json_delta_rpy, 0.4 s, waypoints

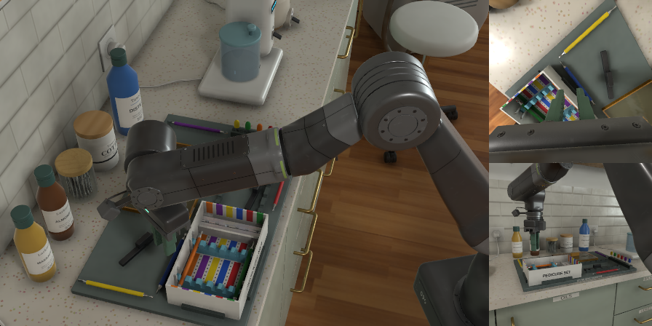R 664 -151 110, -1 1 -100, 49 -87 -1, 20. Base. Camera 664 570 1007, -14 -70 -70, -98 19 0

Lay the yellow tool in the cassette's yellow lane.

{"arm": {"position": {"x": 44.4, "y": 6.2, "z": -5.8}, "rotation": {"roll": -0.1, "pitch": -0.3, "yaw": -29.5}}, "base": {"forward": -0.1, "left": 0.0, "turn_left": 0.0}}
